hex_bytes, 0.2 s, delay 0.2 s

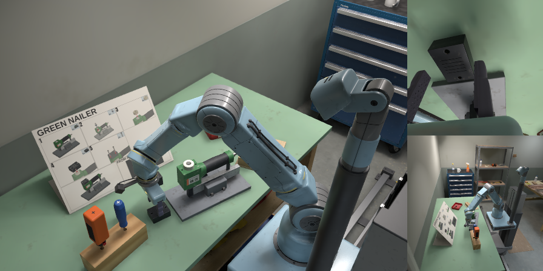R -174 962 833, 1 100 0, -53 1 85, 60. Base. Camera 1016, 0 64 77, 100 0 0

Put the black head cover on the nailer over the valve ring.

7FC7F8825800800800291800800800
